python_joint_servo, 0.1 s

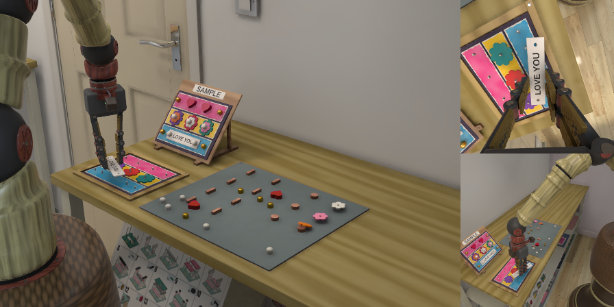R joints -67 33 28 77 0 41 -28, 288 600 59, 0 1 -100, -100 -8 0, 28. Torso joints 253. Base. Camera 83 -966 716, 29 87 -39, 95 -32 -3
arm.servo_j([-1.164, 0.575, 0.486, 1.350, -0.001, 0.718, -0.482])
arm.gripper.move(0.028)
torso.move(0.253)
base.move(0.000, 0.000, 0.000)

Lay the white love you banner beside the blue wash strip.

arm.servo_j([-1.165, 0.573, 0.490, 1.352, 0.005, 0.710, -0.522])
arm.gripper.move(0.027)
